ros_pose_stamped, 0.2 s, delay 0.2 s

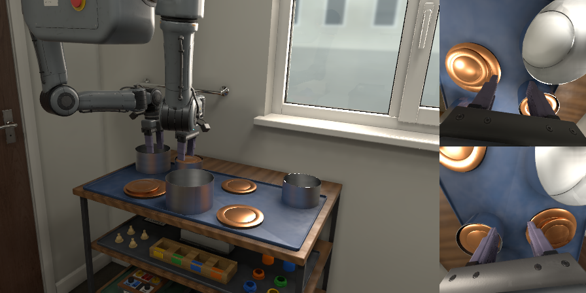R 402 -21 131, 0 7 -100, -100 -2 0, 56. L 400 127 133, 1 -7 -100, 100 2 0, 56. Base. Camera -704 -762 576, 84 45 -29, 48 -88 3
right_pose: {position: {x: 0.4017, y: -0.0213, z: 0.1308}, orientation: {x: -0.715, y: 0.699, z: 0.025, w: 0.022}}
right_gripper: {position: 0.0560}
left_pose: {position: {x: 0.3999, y: 0.1268, z: 0.1326}, orientation: {x: 0.699, y: 0.714, z: -0.022, w: 0.026}}
left_gripper: {position: 0.0561}
base: {forward: 0.0000, left: 0.0000, turn_left: 0.000}

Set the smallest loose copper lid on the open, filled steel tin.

right_pose: {position: {x: 0.3110, y: -0.0009, z: 0.1227}, orientation: {x: -0.718, y: 0.696, z: 0.028, w: 0.019}}
left_pose: {position: {x: 0.3079, y: 0.1506, z: 0.1242}, orientation: {x: 0.699, y: 0.714, z: -0.023, w: 0.025}}
base: {forward: 0.0000, left: -0.0002, turn_left: 0.000}
